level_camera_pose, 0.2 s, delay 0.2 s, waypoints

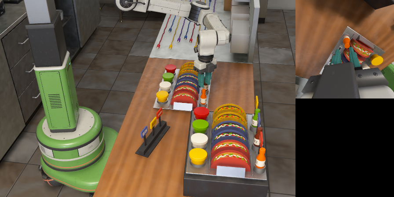R 222 963 1498, 0 100 0, -86 0 -51, 27. Base. Camera 1917, -2 57 82, 100 4 0
R555741624500600500414500449027 B500500500

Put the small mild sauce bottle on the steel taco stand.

R561736648500600500415500448027
